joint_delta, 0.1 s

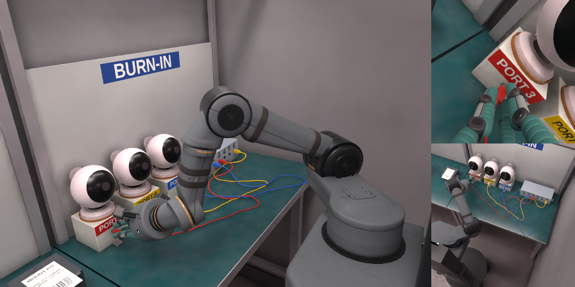R joints 50 -98 54 110 73 -59 89, 653 133 55, 87 -1 -50, 50 1 87, 16. Torso joints 698. Base. Camera -14 594 593, 54 -76 -36, -83 -56 -5

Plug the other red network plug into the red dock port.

R494516506487493506492492 B500500500
